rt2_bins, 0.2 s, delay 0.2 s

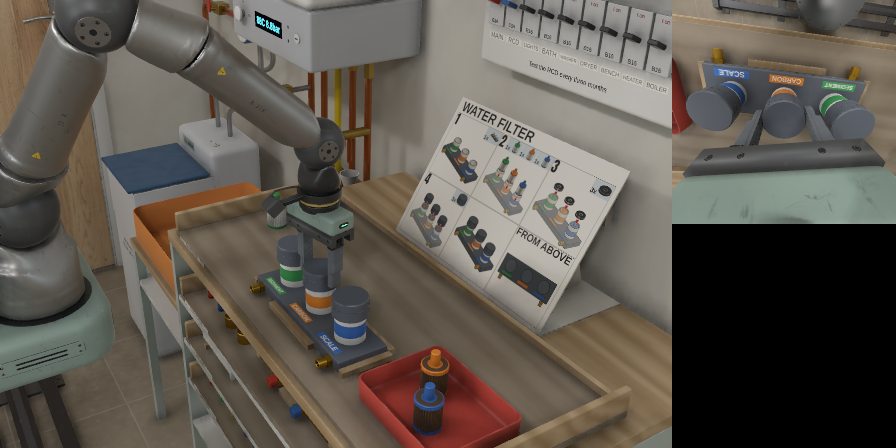R 445 -216 103, 0 0 -100, -20 98 0, 58. Camera -64 -1145 752, 44 76 -47, 86 -50 0

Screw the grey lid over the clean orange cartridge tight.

0 128 128 128 128 128 36 144
